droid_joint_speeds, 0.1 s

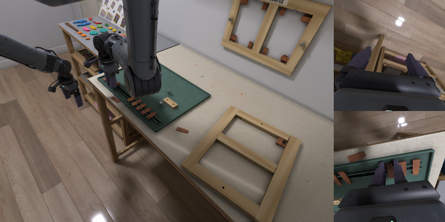R joints -2 5 -61 95 -32 -90 104, 176 75 828, 0 0 -100, 20 98 0, 24. L joints -47 -7 10 97 -4 -49 -9, 61 269 694, 0 0 -100, 0 100 0, 94. Torso joints 570. Base. Camera -306 -559 1395, 61 38 -69, 58 -81 6

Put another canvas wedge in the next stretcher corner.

[0.02, 0.00, -0.01, -0.03, 0.01, 0.03, 0.00, 0.75, 0.00, 0.00, 0.00, 0.00, 0.00, 0.00, 0.00, 0.00, 0.000, 0.000, 0.000, 0.00]
